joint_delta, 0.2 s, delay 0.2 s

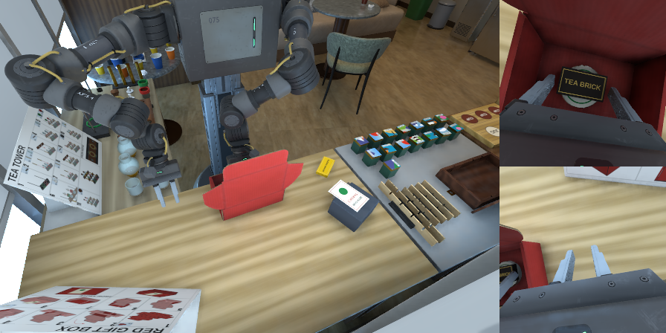R joints 89 56 -110 121 -56 -35 -36, 514 -342 121, 47 2 -88, 3 -100 0, 32. L joints 84 -19 -122 88 -71 -32 23, 482 -69 47, 50 2 -86, 3 -100 0, 101. Torso joints 785. Base. Camera 1025 -266 787, -63 23 -74, 34 94 1

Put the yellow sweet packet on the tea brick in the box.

R497497500497502498499500 L611595534669511559494500 T502 B500500500
